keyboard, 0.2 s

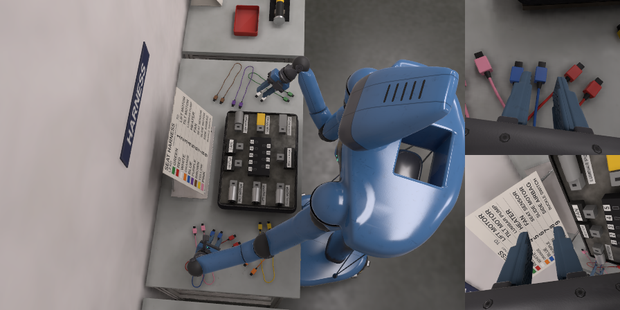R 63 1635 1028, -72 68 -13, 68 65 -34, 28. L -160 1926 423, 30 70 65, 91 -1 -41, 29. Base. Camera 1986, -4 91 40, 100 4 0

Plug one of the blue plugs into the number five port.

L> d7 f15 w13 k4 j1
